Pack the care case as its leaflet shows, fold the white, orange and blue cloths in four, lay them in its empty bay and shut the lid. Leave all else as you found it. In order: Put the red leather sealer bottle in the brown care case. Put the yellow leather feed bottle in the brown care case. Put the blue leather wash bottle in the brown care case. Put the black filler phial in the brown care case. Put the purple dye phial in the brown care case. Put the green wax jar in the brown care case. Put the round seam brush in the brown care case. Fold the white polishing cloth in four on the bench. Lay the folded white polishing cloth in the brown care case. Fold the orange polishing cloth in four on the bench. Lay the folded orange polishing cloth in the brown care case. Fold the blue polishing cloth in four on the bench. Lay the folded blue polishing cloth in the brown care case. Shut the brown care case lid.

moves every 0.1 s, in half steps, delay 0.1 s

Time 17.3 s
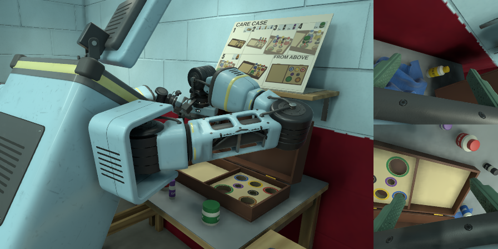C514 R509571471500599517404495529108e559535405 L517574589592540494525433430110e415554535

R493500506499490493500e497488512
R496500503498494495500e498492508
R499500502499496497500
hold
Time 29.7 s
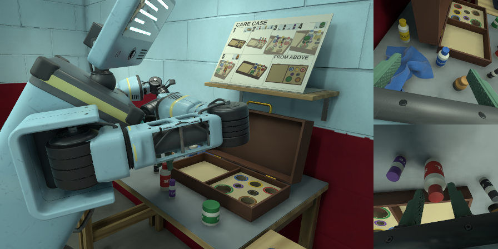C514 R483598473516597520421500561040e525538404 L493570569562555443432500426110e389550570

R500500500500500500493
R500500500500500500493
R500500500500500500493
R500500500500500500493
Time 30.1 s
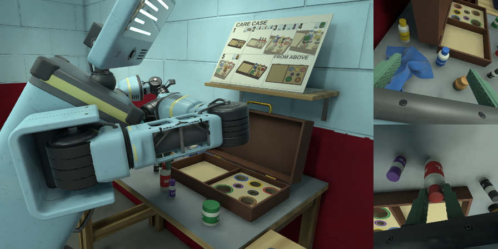C514 R483598473516597520421500561024e525538404 L493570569562555443432500426110e389550570

hold
R500500500500500500493
R500500500500500500493
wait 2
R500488500
R500472500
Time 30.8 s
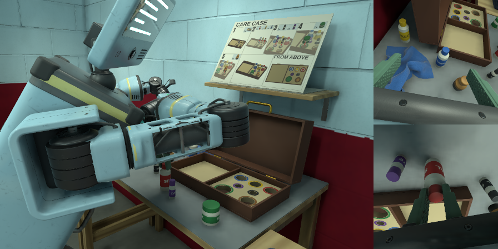C514 R483598473516597520421500561023e525538404 L493570569562555443432500426110e389550570

R500446500
R502426501
R507420499
R517428497
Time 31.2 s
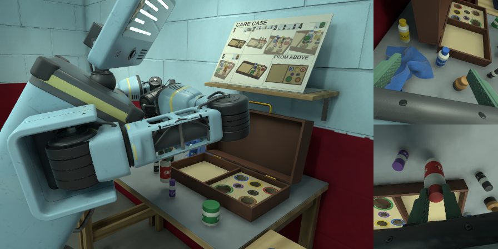C514 R483586473516597520421500561023e524531402 L493570569562555443432500426110e389550570

R543452494500502500500
R567478490500504500500
R581496488500504500500
R587502488500504500500
